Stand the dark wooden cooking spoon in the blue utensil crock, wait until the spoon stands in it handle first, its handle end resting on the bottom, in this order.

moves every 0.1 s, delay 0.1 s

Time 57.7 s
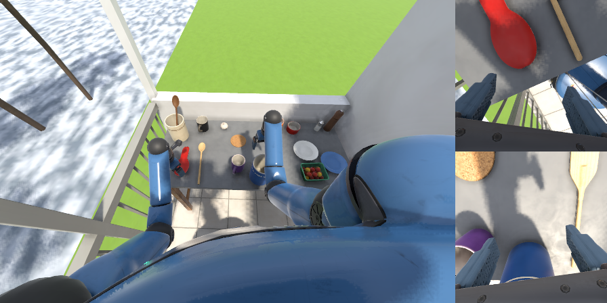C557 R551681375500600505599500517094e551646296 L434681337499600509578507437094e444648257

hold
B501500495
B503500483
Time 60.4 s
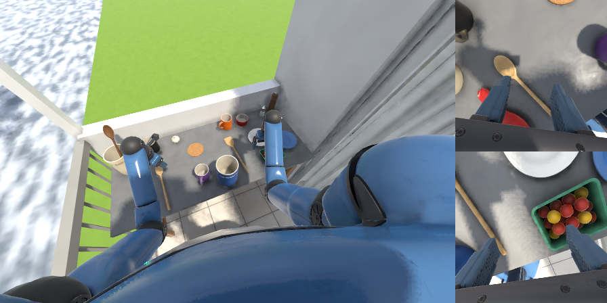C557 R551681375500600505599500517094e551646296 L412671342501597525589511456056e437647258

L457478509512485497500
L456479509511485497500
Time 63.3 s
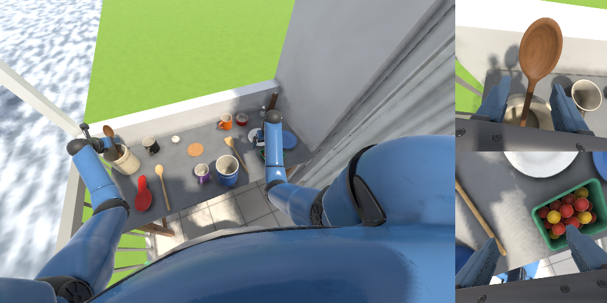C557 R551681375500600505599500517094e551646295 L345666372481571568596500527056e409631271

L498506506
L499504503
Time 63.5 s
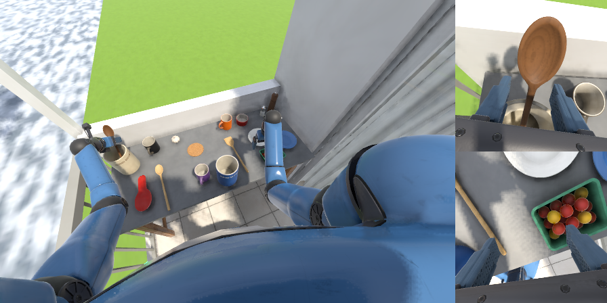C557 R551681375500600505599500517094e551646296 L344669374481570568596500527056e408630273

hold
hold
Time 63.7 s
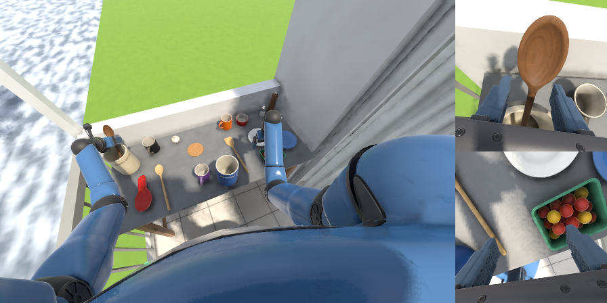C557 R551681375500600505599500517094e551646296 L344669375481570569596500527052e407629274

L500499500500500500460
L500500500500500500466
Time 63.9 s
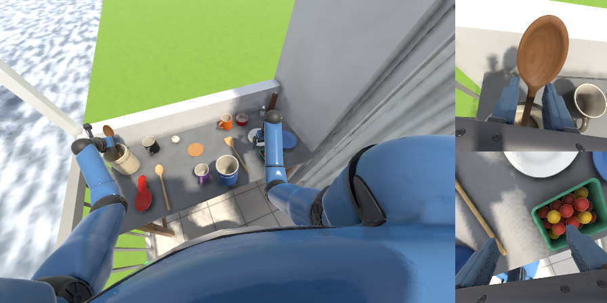C557 R551681375500600505599500517094e551646296 L344669375481570569596500527027e407629274

hold
hold
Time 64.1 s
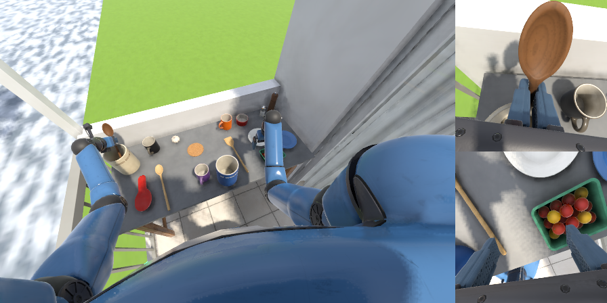C557 R551681375500600505599500517094e551646296 L344669375481570569596500527010e407629274

hold
hold
R503500502502501500500 L500493501
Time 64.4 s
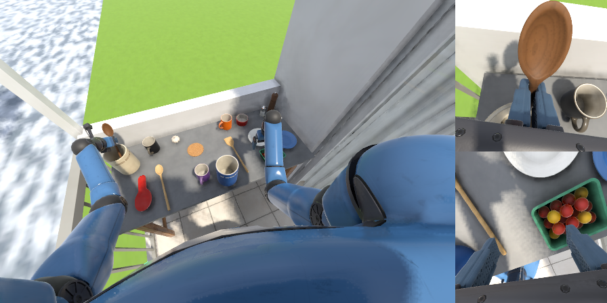C557 R551681375500600505599500517094e551646296 L344669375481570569596500527009e407629274

R508499504505502500500 L499485504
R515498508508503500500 L498473508
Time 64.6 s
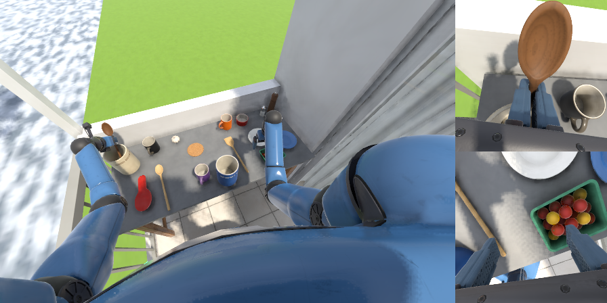C557 R552681375500600507599499516094e551646295 L344667375481570569596500527009e407629274

R521497511512505499500 L498463511500501500500
R526494513515506499500 L500454513500503501500
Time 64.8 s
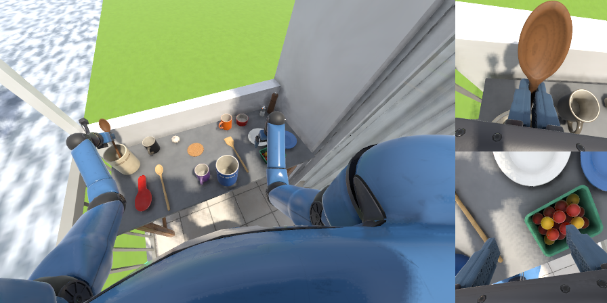C557 R556680378500599514599498513094e552647294 L343661377481570569596500527009e406627275

R529492513517506498500 L503449514500504501500
R532489513518507498500 L509448514501506501500
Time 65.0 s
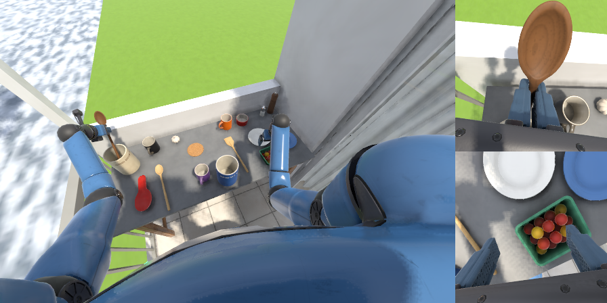C557 R562679381502597526600496508094e554648291 L343650380482570569597501524009e405624278

R532487511517507497500 L516450512502508501500
R531485508516507497500 L526455509502509501500
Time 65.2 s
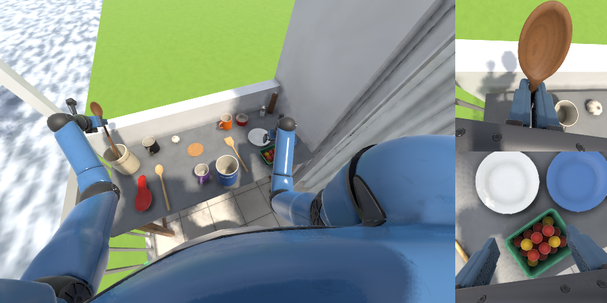C557 R569676384505592539600494501094e555649287 L346639383485569571598502520009e403620281

R528485506515506497500 L536460506501509502500
R523487504512505497500 L544467502501509502500
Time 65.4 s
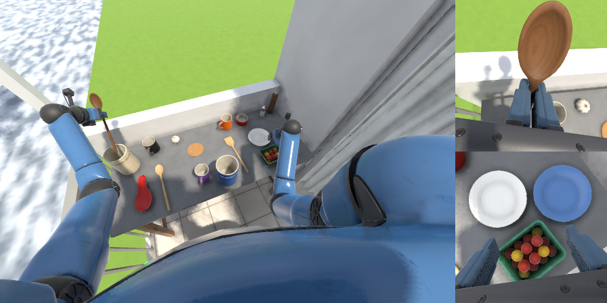C557 R576673385509587549600492496094e556650284 L352629385489568572599503513009e404618283

R519489502509504497500 L548474500502509501500
R513492501507503498500 L551479498502509501500
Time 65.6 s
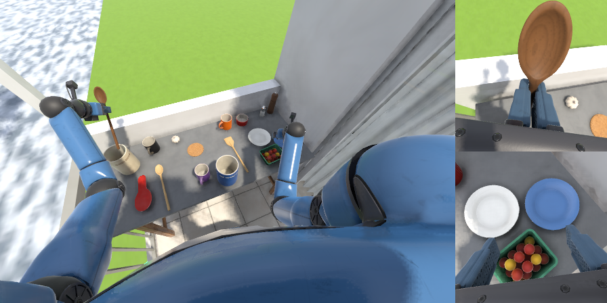C557 R580670386513582555599490491094e556651281 L362622386492567574600504506009e406619284

R507495501504501499500 L552483496501509501500
R503497500 L553486494501509501500
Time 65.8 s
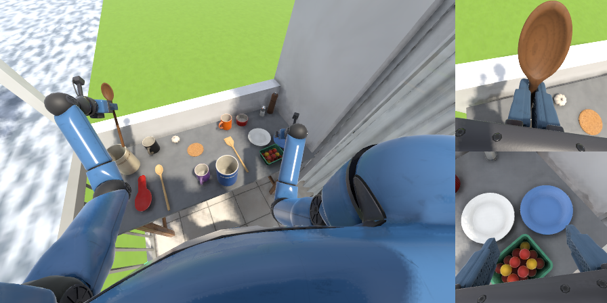C557 R583669386515580559599490489094e556651280 L374618385497566575600505500009e410622284

R501499500501500500500 L554488493502509501500
L555490492502509502500
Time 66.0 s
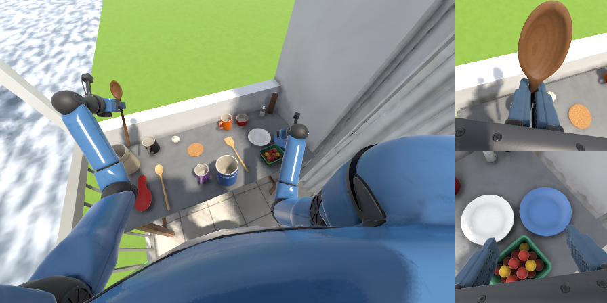C557 R583668386515579559599490489094e556651280 L385615384501565576600506493009e415624284

L555492492501509502500
L555494491501510501500
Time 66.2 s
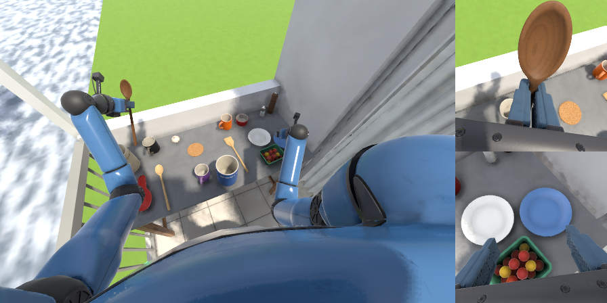C557 R583668386515579560599490489094e556651279 L398612382505564576599509487009e419627284

L555496490501510501500
L555497489502509501500
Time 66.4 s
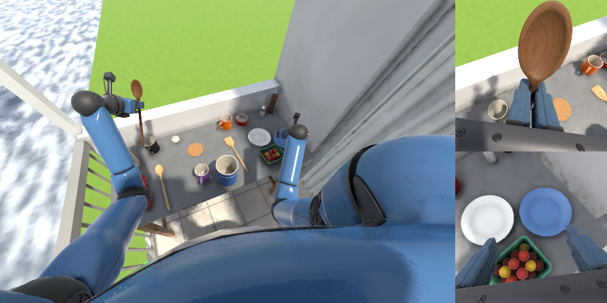C557 R583668386515579560599490489094e556651279 L410611380510564577597510480009e424630283

L555498488502509501500
L555498488501509501500
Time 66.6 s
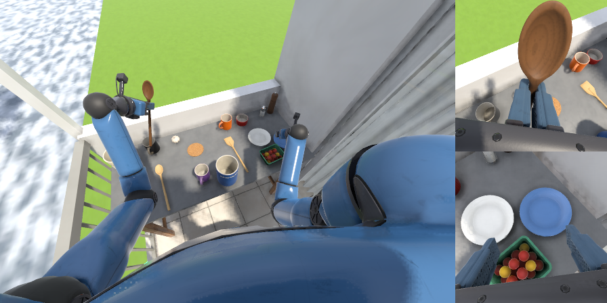C557 R583668386515579560599490489094e556651279 L422610378514562577596511474009e429632282

L555499488501509501500
L554501487502509502500
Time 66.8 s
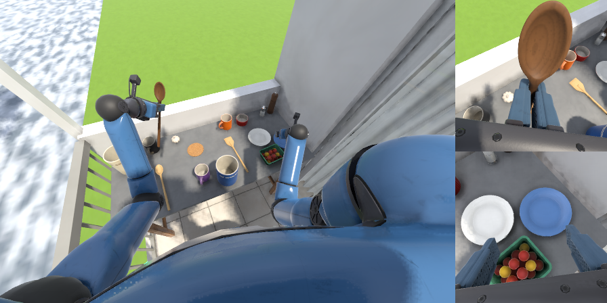C557 R583668386515579560599490489094e556651279 L434610375518562576594512467009e434634281

L554501487502509502500
L554502486501510501500
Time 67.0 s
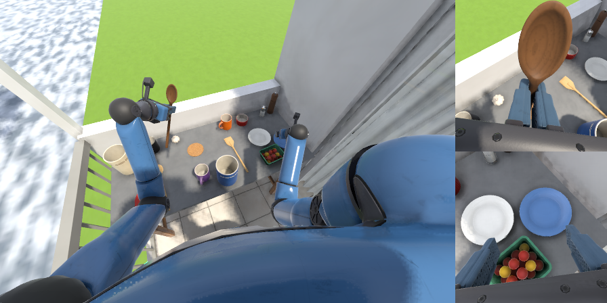C557 R583668386515579560599490489094e556651279 L446610373522561576591515461009e439636279

L553503485501510501500
L553504485501509501500
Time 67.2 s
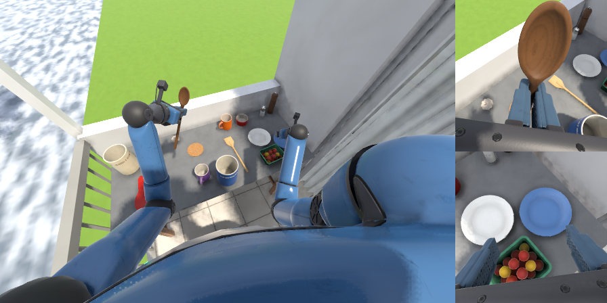C557 R583668386515579560599490489094e556651279 L458611370528561574588516455009e444638277

L553503485502509502500
L553505484502509502500
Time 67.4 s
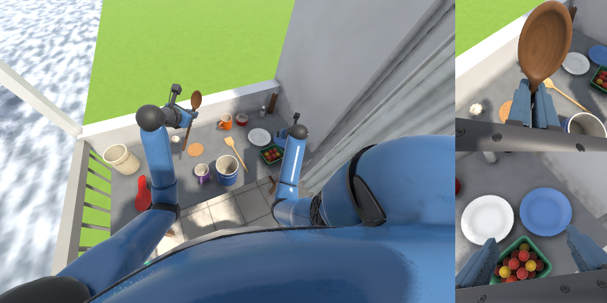C557 R583668386515579560599490489094e556651279 L470612366532560573584518449009e449639275

L553506484502509501500
L552507484501509501500
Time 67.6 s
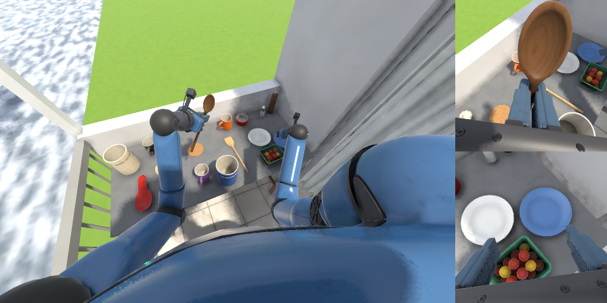C557 R583668386515579560599490489094e556651279 L482613363536560572580520444009e453641273

L552507483501510501500
L552509484502509501500
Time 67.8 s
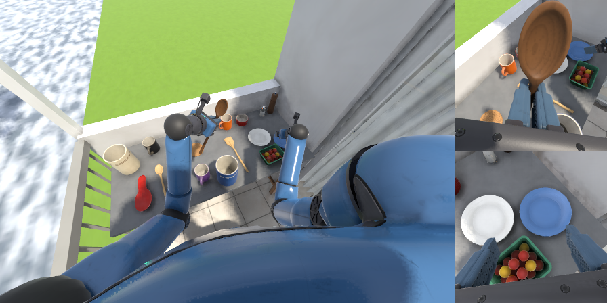C557 R583668387515579560599490489094e556651279 L494615360540560570576521438009e457642271

L552511485502508502500
L548511487501506501500
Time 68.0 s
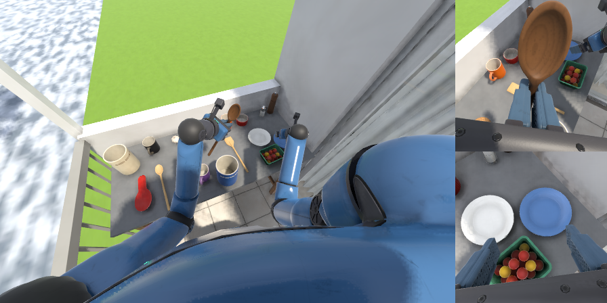C557 R583668386515579560599490489094e556651279 L505617356544559568571523434009e461642268

L544510489501505500500
L536510492
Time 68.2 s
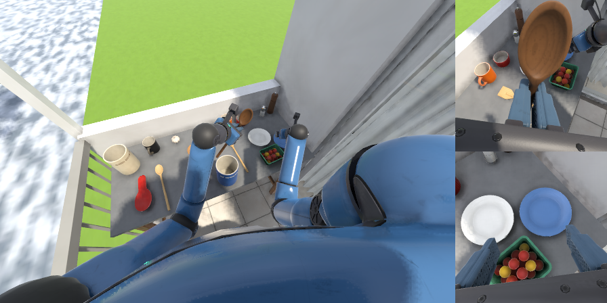C557 R583668387515579560599490489094e556651279 L516619354546559566568524431009e465643266

L528509495500502500500
L519507497
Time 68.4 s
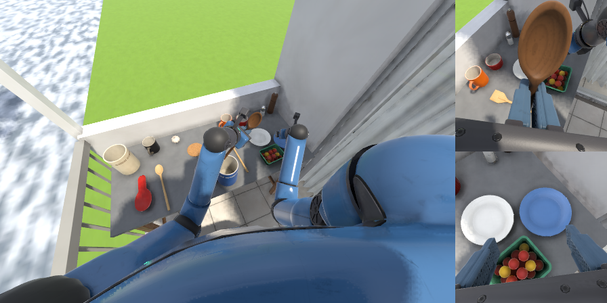C557 R583668387515579560599490489094e556651279 L523622352547559566567524430009e468643264

L511504498
L504502499
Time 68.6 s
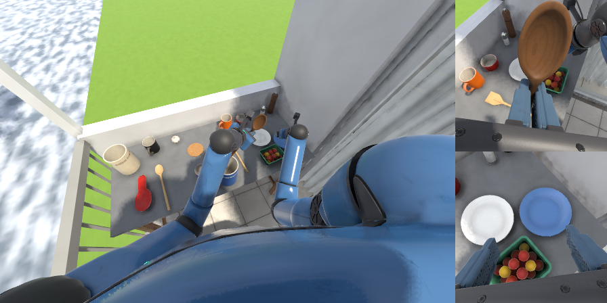C557 R583668386515579560599490489094e556651279 L527623352548559565566524429009e469643263

hold
hold
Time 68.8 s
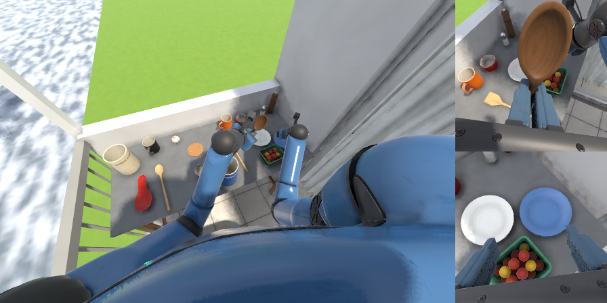C557 R583668386515579560599490489094e556651279 L528624352548559565567524429009e470643263

L500499500
L500500500
L499505499
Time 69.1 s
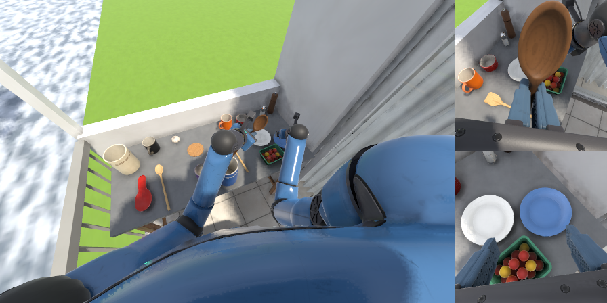C557 R583668386515579560599490489094e556651279 L528624352548559565567524429009e470643263

L497511498
L494520497
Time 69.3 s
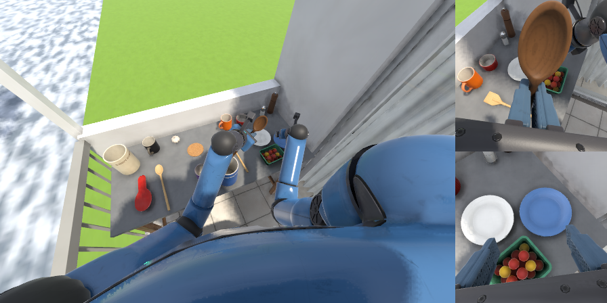C557 R583668386515579560599490489094e556651279 L528625352548559565566524429009e469643262

L492530496
L490539496500500501500
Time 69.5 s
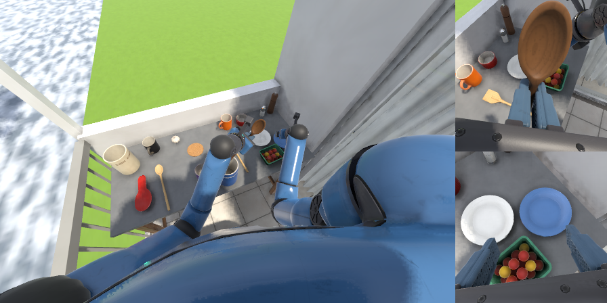C557 R583668386514579560599490489094e556651279 L526631351548559565566524429009e467645260

L489544495
L489544495
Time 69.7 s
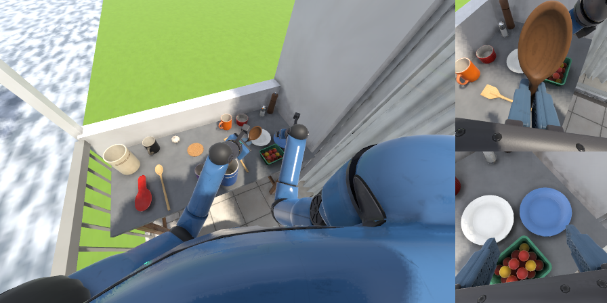C557 R583668386515579560599490489094e556651279 L524640350547560565566525429009e464648255

L490541496
L491536497
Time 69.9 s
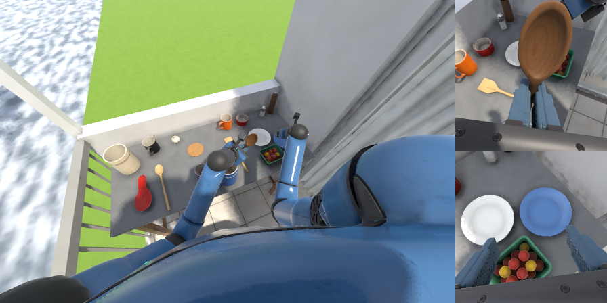C557 R583668386515579560599490489094e556651279 L522650349547559565566525429009e461650249

L492532497
L493527497
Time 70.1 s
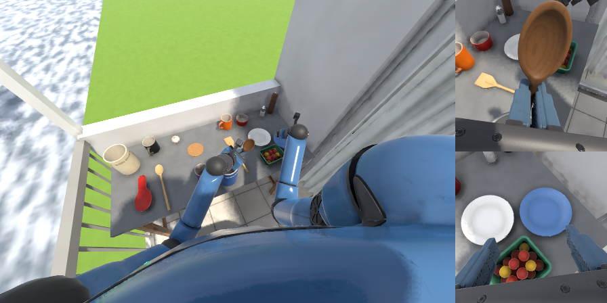C557 R583668387515579560599490489094e556651279 L520657349547559565566525429009e458651245

L494523497
L496519498
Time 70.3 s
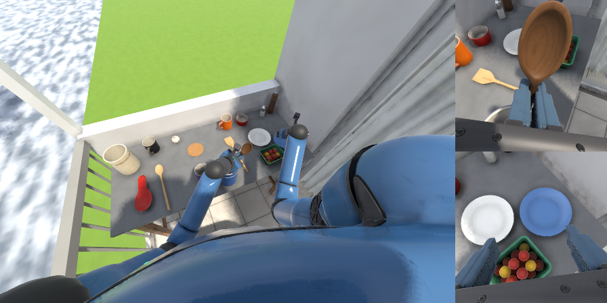C557 R583668386515579560599490489094e556651279 L518663348547559565566525429009e456652242

L497514499
L498509499
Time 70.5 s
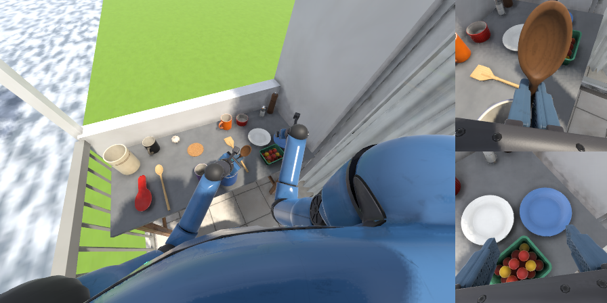C557 R583668387515579560599490489094e556651279 L518667348547559565566525429009e455652241

L498506499
hold
